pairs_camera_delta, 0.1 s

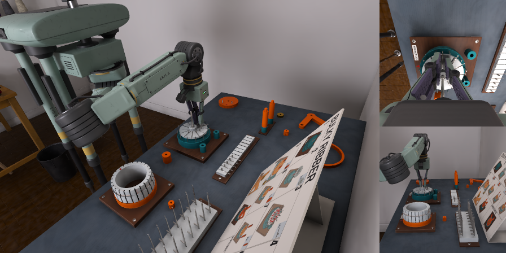R 32 -28 823, 14 80 58, 79 26 -55, 9. Base. Camera 516, -11 -82 -55

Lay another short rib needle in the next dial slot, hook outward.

position x=+0 y=-2 z=-2 grip=+7 | base forward=+0 left=+0 turn_left=+0.0
